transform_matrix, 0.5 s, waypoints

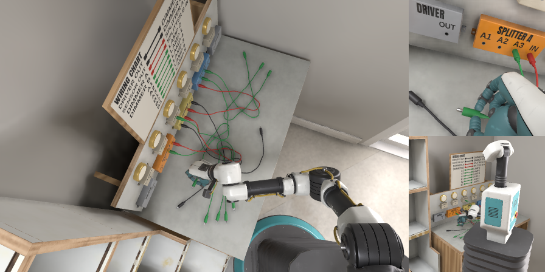R 442 -397 809, 20 29 -94, 80 -60 -1, 1, tips 18 34 107, 19 56 108, 7 45 63, -10 42 56, -22 42 51. Base. Camera 339 -236 1985, 5 -29 -96, -100 1 -6
matrix: 0.562 0.802 0.201 0.442 0.749 -0.597 0.286 -0.397 0.350 -0.010 -0.937 0.809; gripper: 0.001; thumb: 0.018 0.034 0.107; index: 0.019 0.056 0.108; middle: 0.007 0.045 0.063; ring: -0.010 0.042 0.056; little: -0.022 0.042 0.051
base: 0.000 0.000 0.000

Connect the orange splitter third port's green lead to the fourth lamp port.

matrix: 0.860 0.495 0.123 0.403 0.483 -0.868 0.114 -0.463 0.163 -0.039 -0.986 0.900; gripper: 0.000; thumb: 0.018 0.044 0.102; index: 0.021 0.047 0.103; middle: 0.007 0.045 0.062; ring: -0.011 0.043 0.056; little: -0.021 0.041 0.052
